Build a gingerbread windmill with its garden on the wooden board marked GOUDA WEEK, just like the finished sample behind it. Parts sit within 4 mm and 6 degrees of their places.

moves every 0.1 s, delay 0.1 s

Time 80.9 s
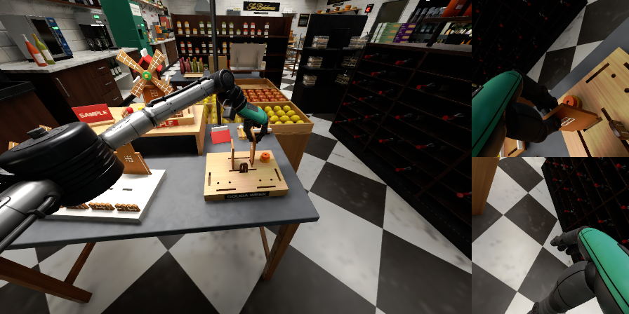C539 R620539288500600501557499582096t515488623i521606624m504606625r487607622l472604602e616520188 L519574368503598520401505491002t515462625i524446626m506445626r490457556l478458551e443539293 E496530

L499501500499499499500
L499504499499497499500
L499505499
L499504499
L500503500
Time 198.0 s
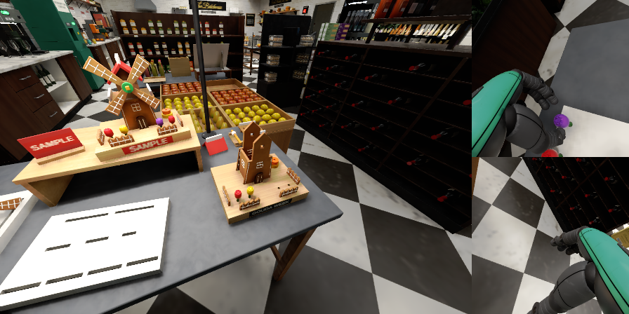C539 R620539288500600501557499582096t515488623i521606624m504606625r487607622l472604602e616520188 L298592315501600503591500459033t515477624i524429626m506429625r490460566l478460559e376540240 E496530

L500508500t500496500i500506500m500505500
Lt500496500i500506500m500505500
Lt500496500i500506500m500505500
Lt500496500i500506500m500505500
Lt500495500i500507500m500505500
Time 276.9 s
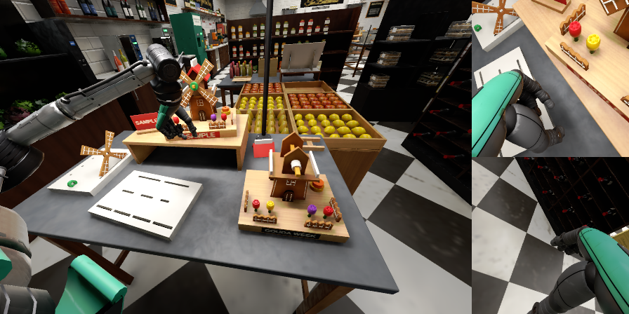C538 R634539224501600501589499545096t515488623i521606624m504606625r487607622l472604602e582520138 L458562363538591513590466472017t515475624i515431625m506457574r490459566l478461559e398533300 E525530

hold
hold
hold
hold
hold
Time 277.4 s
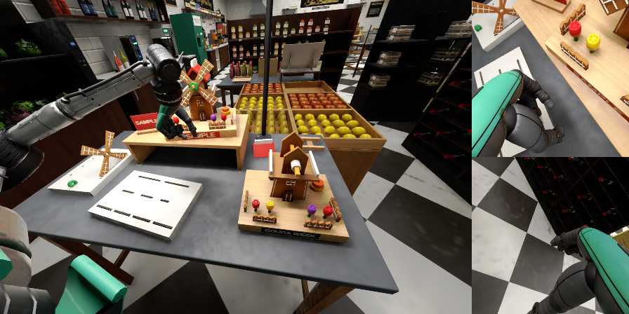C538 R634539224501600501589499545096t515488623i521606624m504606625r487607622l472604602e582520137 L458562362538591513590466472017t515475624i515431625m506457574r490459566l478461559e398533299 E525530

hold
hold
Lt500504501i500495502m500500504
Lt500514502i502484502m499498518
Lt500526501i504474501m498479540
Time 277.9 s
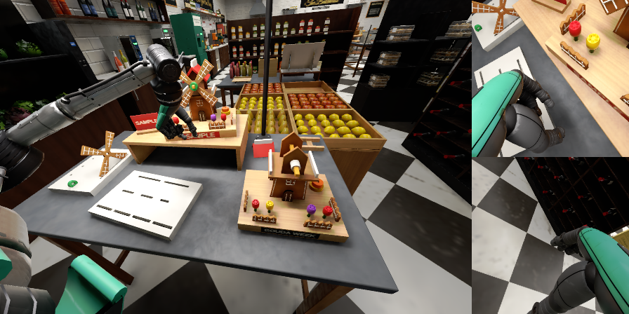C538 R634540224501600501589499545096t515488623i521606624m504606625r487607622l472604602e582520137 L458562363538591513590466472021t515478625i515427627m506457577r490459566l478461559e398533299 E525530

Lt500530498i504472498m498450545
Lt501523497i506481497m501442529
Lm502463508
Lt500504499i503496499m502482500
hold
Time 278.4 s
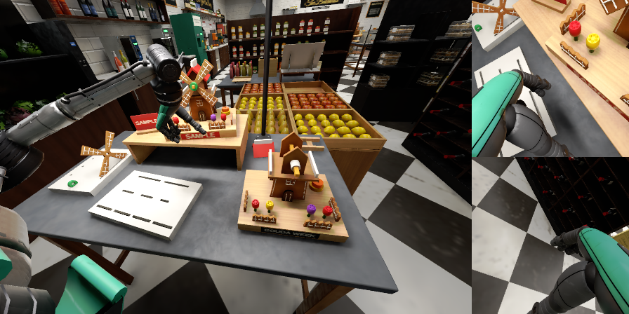C538 R634540224501600501589499545096t515488623i521606624m504606625r487607622l472604602e582520137 L458562363538591513590466472096t515512623i523395625m506399626r490459566l478461559e398533300 E525530

L499499500t500498501i501504501m500503500
L494497500t500493501i500511501m500511499
L488495501t500488501i500512500m500511499
L476495502t500487501i500508499m500511500
L464495504500499501500i501508499m500513500
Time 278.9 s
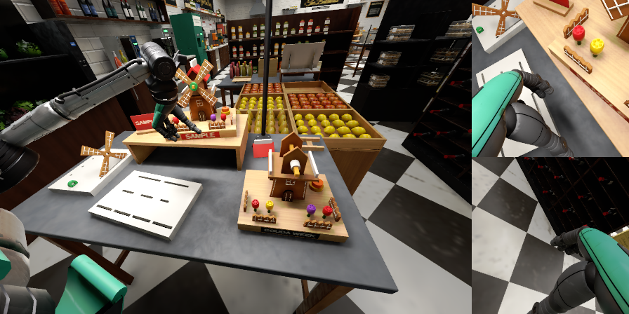C538 R634540224501600501589499545096t515488623i521606624m504606625r487607622l472604602e581520138 L455561363538591513590466471082t515504624i523407626m506406625r490459566l478461559e397533298 E525530

L451496505501499503500i500512500m500512500
L443496505502498504500t500497498i500513500m500512500
L439496505502497505500t500492499i500513500m500512500
L439496505503497506500t500490500i500512500m500512500
L439497506503497508500t500488500i500505500m500505500
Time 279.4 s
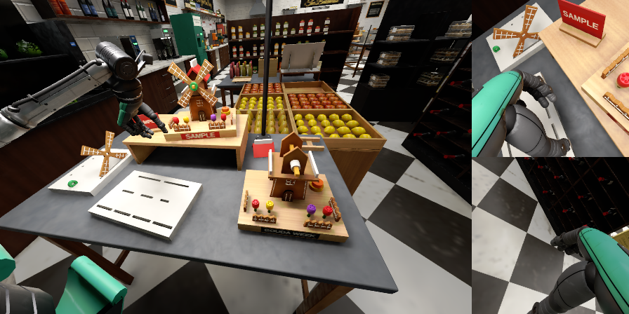C538 R634540224501600501589499545096t515488623i521606624m504606625r487607622l472604602e582520138 L427559366532593516593473474051t515491624i524425625m506426625r490459566l478461559e388535287 E525530

L439498506503496508500t500489500i500505500m500504500
L439499506503496508500t500489500
L439499506503497508500t500499500m500503500
L439500507503497508500t499500500m500501500
L439500507503497507500t500499500e494504490
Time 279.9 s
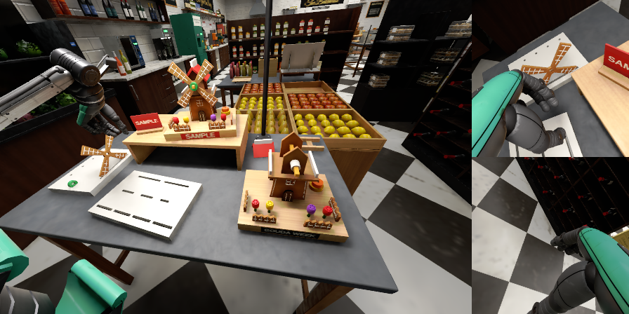C538 R634540224501600501589499545096t515488623i521606624m504606625r487607622l472604602e582520138 L395558369518596522597487478032t515479624i524432625m506432625r490459566l478461559e383536277 E525530

L441500506502497507500t500493499i500502499m500502499
L443500505502497506500t500498500i500499500m500499500
L450504504502497506500t500497500i500501500m500501500
L458509503502498504500t500500501i500499501m500499501
L470516502502499503500t500499500
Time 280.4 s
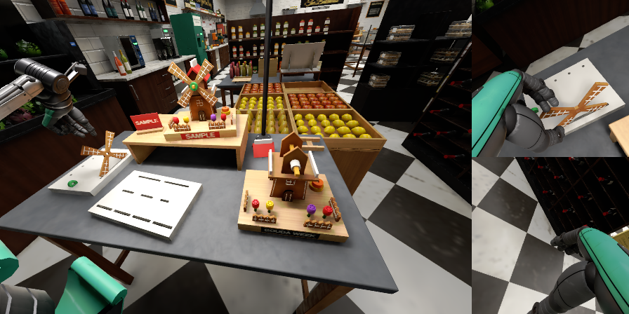C538 R634539224501600501589499545096t515488623i521606624m504606625r487607622l472604602e582520138 L365559372507596526598497483027t515475624i524433625m506433625r490459566l478461559e381536273 E525530

L481522502i500499500m500499500
L491522501501499501500
L497517500
L500510500
hold
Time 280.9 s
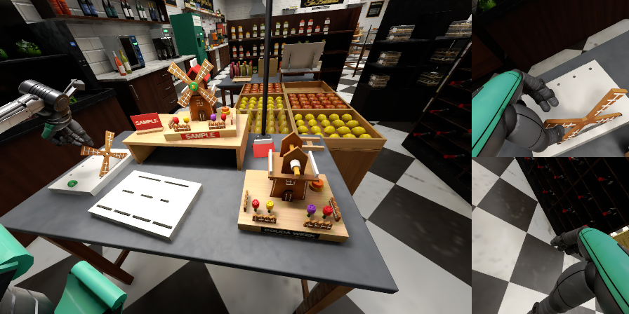C538 R634539224501600501589499545096t515488623i521606624m504606625r487607622l472604602e582520137 L358569372505596527599500484028t515474624i524432625m506432625r490459566l478461559e380537270 E525530

hold
L500500500
Lt500498500i500502500m500502500
L499505500t500495500i500505500m500505500
L499511500
L499515500t500496500i500505500m500505500
L499515500t500496500i500505500m500505500
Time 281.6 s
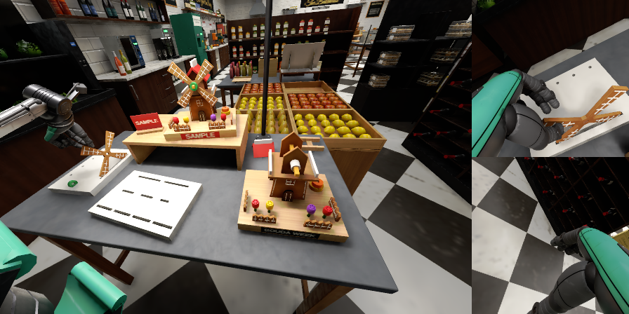C538 R634540224501600501589499545096t515488623i521606624m504606625r487607622l472604602e582520138 L357571372505596527599500484021t515471624i524435625m506435625r490459566l478461559e380537270 E525530

L500514500t500496500i500505500m500505500
L500511500t500496500i500505500m500505500
L500506500t500496500i500505500m500505500
Lt500496500i500505500m500505500
Lt500496500i500506500m500505500
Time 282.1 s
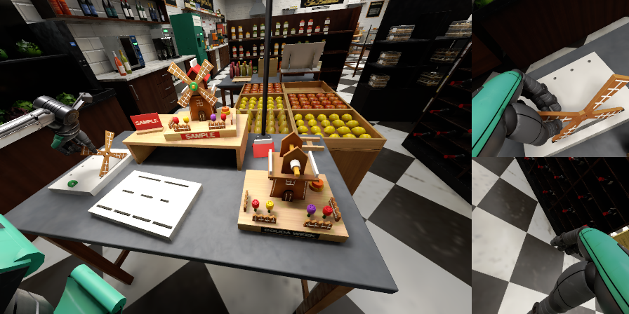C538 R634540224501600501589499545096t515488623i521606624m504606625r487607622l472604602e582520137 L357578373505596527599500484006t515465624i524443626m506444625r490459566l478461559e380537269 E525530

Lt500497499i500502499m500501499
Lt501490497i499504498m500503498r500500499l501500499
Lt501483494i498506497m499506496r500500497l501500497
L500500500t502483493i498507497m499507496
Lt502483494i498509497m499509496r500500497l501500497
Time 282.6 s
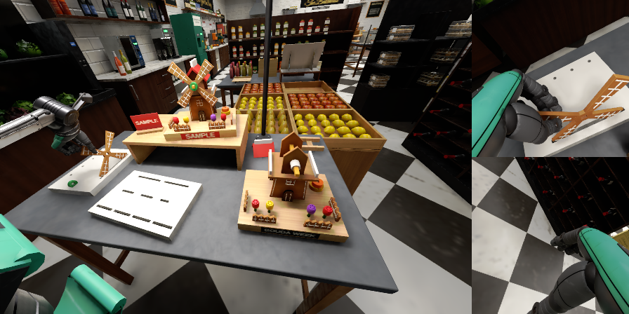C538 R634540224501600501589499545096t515488623i521606624m504606625r487607622l472604602e582520137 L357578373505596527599500484002t515463624i524446626m506446625r490459564l479461558e380537269 E525530

Lr500500497
Ll500500498
Lm500508496r500500497l500500498
hold
L500499500r500499497l500499498
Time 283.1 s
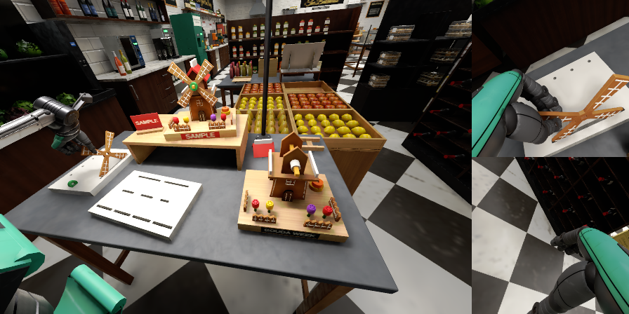C538 R634540224501600501589499545096t515488623i521606624m504606625r487607622l472604602e582520138 L357578373505596527599500484002t515463624i524446626m506446625r490460559l479460554e380537269 E525530

L500491500
L501479500
L503465497r499499499l500499499
L505454494e500502501
L510446488500503500500
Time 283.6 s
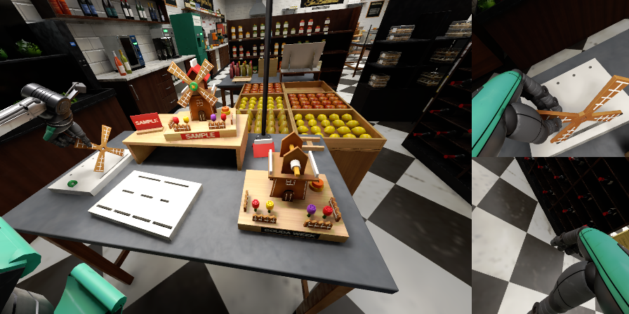C538 R634539224501600501589499545096t515488623i521606624m504606625r487607622l472604602e582520137 L358570372505596527599500484002t515463624i524446626m506446625r490458557l479459552e380536269 E525530

L517443483500507500500r500499499
L524445479499511500500
L530448477499514500500
L538457476500517500500
L546466476500519499500
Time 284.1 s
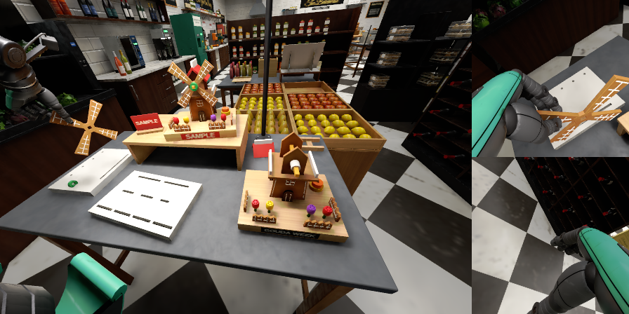C538 R634540224501600501589499545096t515488623i521606624m504606625r487607622l472604602e582520138 L369540362509596526594500467002t516463624i524446626m506446625r490457556l478459551e379537267 E525530

L553476477499521499500e499504496
L557484477499522500500e499506496
L560490478499522500500e499505497
L561492478500522499500e500502499
L562493478499523499500
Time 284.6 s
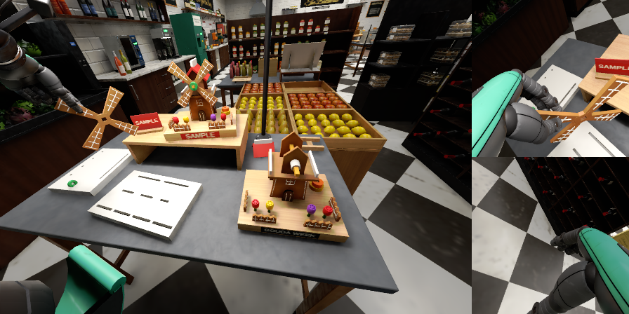C538 R634539224501600501589499545096t515488623i521606624m504606625r487607622l472604602e582520137 L398530349517596521576501435002t516463624i524446626m506446625r490457556l478459551e378538264 E525530

L561494477499523499500
L562493478499522499500
L562494478499521499500
L562494477499521499500
L561495477499521498500
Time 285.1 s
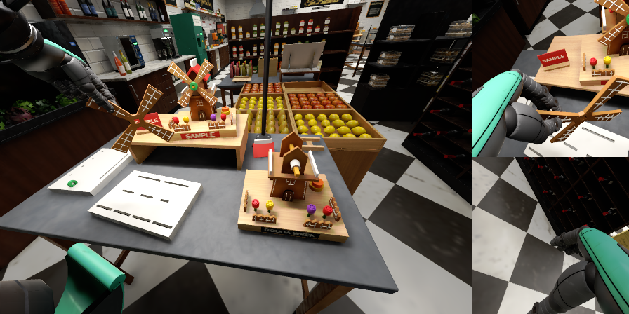C538 R634539223501600501589499545096t515488623i521606624m504606625r487607622l472604602e582520137 L430527337523596513546501411002t516463624i524446626m506446625r490457556l478459551e379537268 E525530

L562497478499520498500
L562499478500519499500
L563502478500519499500
L563505479499518499500
L562510480499517499500e521487531
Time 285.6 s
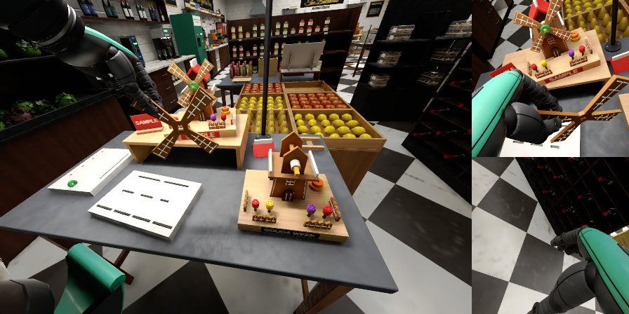C538 R634539223501600501589499545096t515488623i521606624m504606625r487607622l472604602e582520138 L461526325526596505514501401002t516463624i524446626m506446625r490457556l478459551e385532281 E525530

L562514480499516499500e523486530
L560518481500514499500e525486529
L559523483500513499500
L558528485500510499500i497509496m499507497
L556532486499507499500
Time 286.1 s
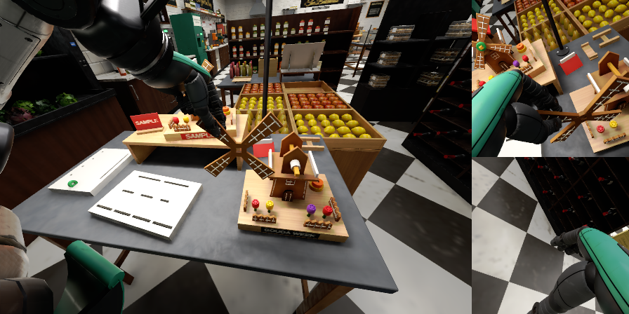C538 R634540224501600501589499545096t515488623i521606624m504606625r487607622l472604602e581520138 L493535316527596498488501401002t516463624i524446626m506446625r490457556l478459551e397525297 E525530

L551533488499504499500
L544532491
L536528494
L528524497
L520517501e517500508
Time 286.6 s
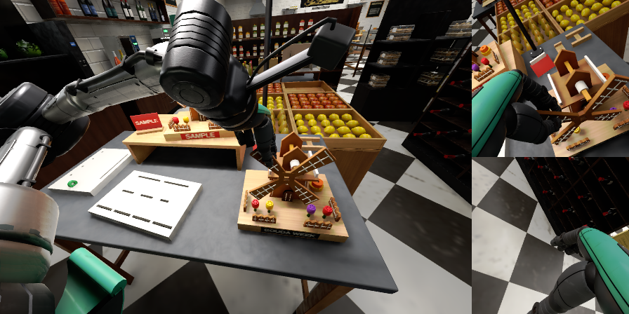C538 R634540224501600501589499545096t515488623i521606624m504606625r487607622l472604602e581520137 L516551311527596495483500401002t515463624i523446625m506446625r490457556l478459551e417525312 E525530

L513511504e510499504
L506505503501500499500e504502502
Le502504501
hold
hold
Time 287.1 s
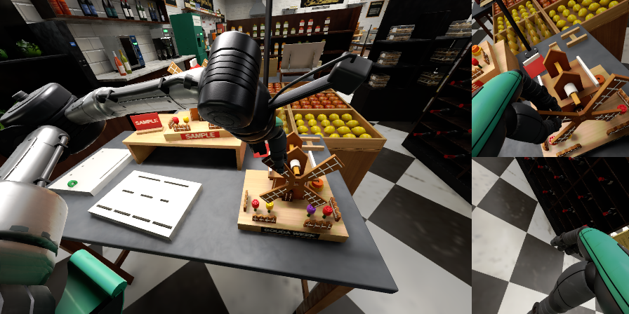C538 R634539223501600501589499545096t515488623i521606624m504606625r487607622l472604602e581520137 L521555312527596496483500401002t515463624i523446625m506446625r490457556l478459551e423526315 E525530

L501500501502500498500
L503500503503501497500
L502500506503501498500
L501500508
hold
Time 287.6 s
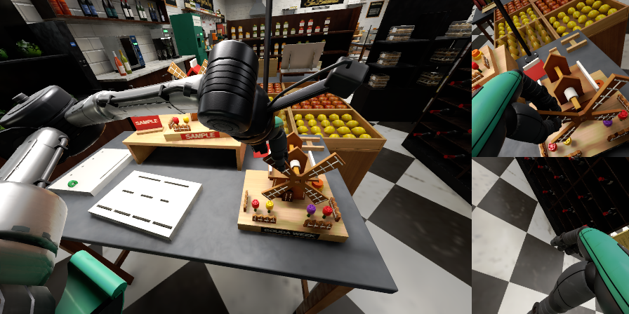C538 R634540224501600501589499545096t515488623i521606624m504606625r487607622l472604602e581520138 L521555314530595499483505402002t515463624i523446625m506446625r490457556l478459551e422527314 E525530

L501499502
hold
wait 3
L501500500500500499500
L501500501
L501500503
